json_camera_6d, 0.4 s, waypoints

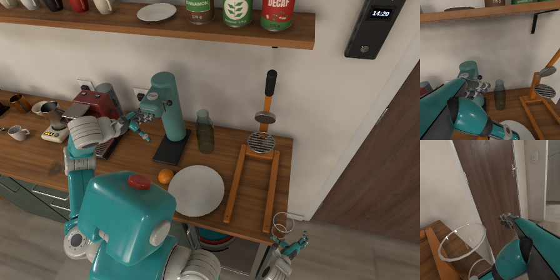R 248 300 784, -5 -47 88, 100 -10 0, 63, tips 10 -24 69, 14 87 70, 3 88 71, -8 88 68, -20 83 55. L -160 -31 648, 77 36 53, 5 78 -62, 63, tips 10 8 81, 14 -69 82, 3 -70 83, -8 -70 80, -19 -69 68. Camera 1749, -6 -63 -77
{"right": {"position": [0.248, 0.300, 0.784], "rotation": [-0.085, -0.876, -0.474, 0.995, -0.099, 0.003], "gripper": 0.063, "thumb": [0.010, -0.024, 0.069], "index": [0.014, 0.087, 0.070], "middle": [0.003, 0.088, 0.071], "ring": [-0.008, 0.088, 0.068], "little": [-0.020, 0.083, 0.055]}, "left": {"position": [-0.160, -0.031, 0.648], "rotation": [0.636, -0.506, -0.583, 0.055, 0.783, -0.620], "gripper": 0.063, "thumb": [0.010, 0.008, 0.081], "index": [0.014, -0.069, 0.082], "middle": [0.003, -0.070, 0.083], "ring": [-0.008, -0.070, 0.080], "little": [-0.019, -0.069, 0.068]}}

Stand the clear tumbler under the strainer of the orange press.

{"right": {"position": [0.246, 0.287, 0.816], "rotation": [-0.081, -0.877, -0.473, 0.996, -0.091, -0.002], "gripper": 0.063, "thumb": [0.010, -0.024, 0.069], "index": [0.014, 0.087, 0.070], "middle": [0.003, 0.088, 0.071], "ring": [-0.008, 0.088, 0.068], "little": [-0.020, 0.083, 0.054]}, "left": {"position": [-0.161, -0.031, 0.649], "rotation": [0.636, -0.505, -0.584, 0.054, 0.784, -0.619], "gripper": 0.063, "thumb": [0.010, 0.008, 0.081], "index": [0.014, -0.069, 0.082], "middle": [0.003, -0.070, 0.083], "ring": [-0.008, -0.070, 0.080], "little": [-0.019, -0.069, 0.068]}}
